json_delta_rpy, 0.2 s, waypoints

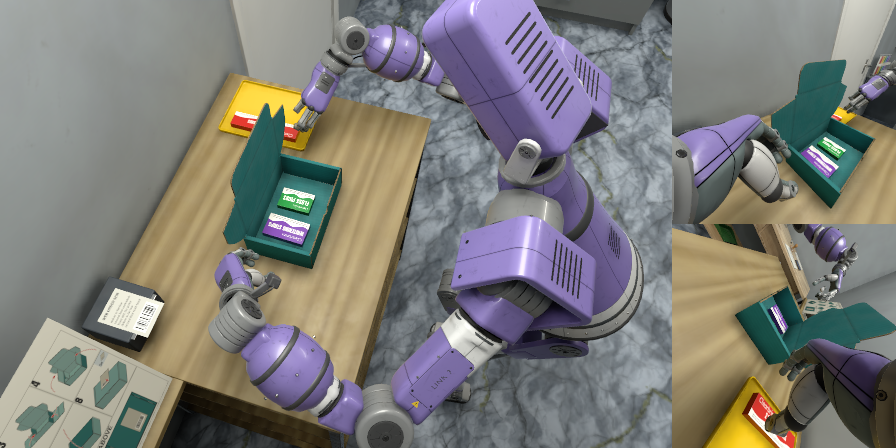R 560 -221 959, 50 1 -87, 0 100 1, 60, tips 15 9 125, 24 84 126, 6 84 126, -10 41 66. L 505 214 1021, -24 -52 -82, -91 42 0, 34, tips 15 -22 125, 24 -71 126, 6 -71 125, -10 -40 66. Base. Camera 225 572 1994, 15 -45 -88, -96 -29 -2

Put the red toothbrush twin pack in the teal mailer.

{"right": {"position": {"x": 61.3, "y": -5.2, "z": -13.0}, "rotation": {"roll": -0.4, "pitch": -0.1, "yaw": -0.2}, "thumb": {"thumb_x": 0.0, "thumb_y": 0.1, "thumb_z": 0.0}, "index": {"index_x": 0.0, "index_y": 0.2, "index_z": 0.0}, "middle": {"middle_x": 0.0, "middle_y": -0.1, "middle_z": 0.0}, "ring": {"ring_x": 0.0, "ring_y": 0.1, "ring_z": -0.5}}, "left": {"position": {"x": 0.3, "y": 0.4, "z": -0.1}, "thumb": {"thumb_x": 0.1, "thumb_y": -0.8, "thumb_z": 0.0}, "index": {"index_x": 0.0, "index_y": 0.5, "index_z": 0.0}, "middle": {"middle_x": 0.0, "middle_y": -0.5, "middle_z": 0.0}, "ring": {"ring_x": 0.0, "ring_y": 0.1, "ring_z": 0.7}}, "base": {"forward": 0.1, "left": 0.0, "turn_left": 0.0}}
